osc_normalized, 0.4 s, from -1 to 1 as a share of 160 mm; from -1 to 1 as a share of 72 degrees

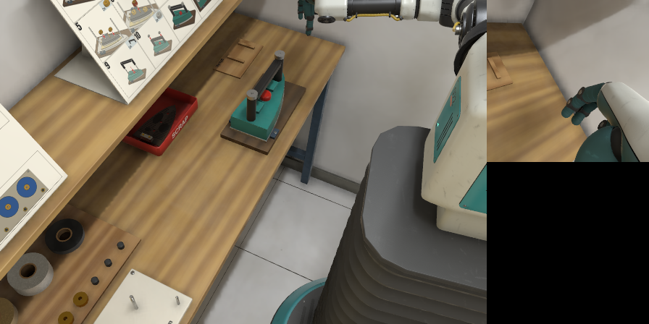R 371 -626 202, 0 0 -100, 37 -93 0, 60, tips 15 9 124, 24 85 125, 6 84 125, -10 40 66, -21 39 59. Base. Camera 231 534 1035, 16 -59 -79, -96 -28 1

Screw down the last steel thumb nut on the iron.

done
